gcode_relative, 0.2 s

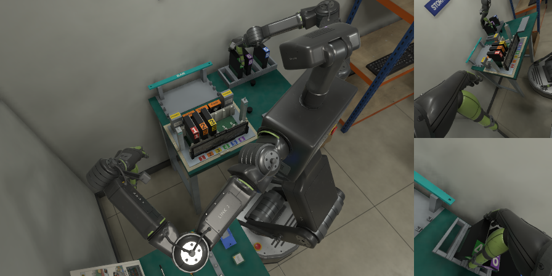R 521 -331 110, 0 0 -100, 93 -37 0, 96, tips 15 -12 123, 21 108 123, 4 105 125, -12 100 122, -28 101 104. L 346 447 271, -1 -1 -100, -49 87 -1, 96, tips 15 12 123, 21 -106 124, 4 -106 125, -13 -107 122, -28 -104 102. Base. Camera -106 602 1136, 36 -39 -85, -76 -65 -2

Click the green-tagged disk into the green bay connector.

T1 G91 G1 X0.0 Y0.0 Z0.0 A0.0 B0.0 C0.0 S84.1
T1 M100 (thumb) 0.9 39.9 1.8
T1 M100 (index) -1.0 -20.4 3.5
T1 M100 (middle) 0.0 -7.6 0.8
T1 M100 (ring) 0.0 1.4 0.0
